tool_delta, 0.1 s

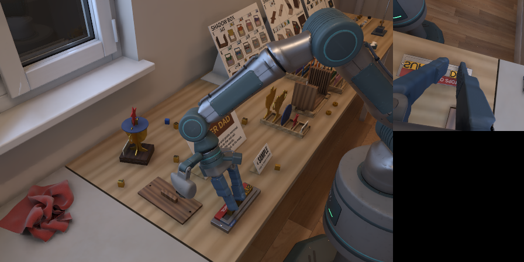R 94 722 625, 41 84 -35, -63 -1 -77, 22. Base. Camera 785, -1 60 80, 100 1 0

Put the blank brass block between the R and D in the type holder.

R514466476491500519503 B500500500
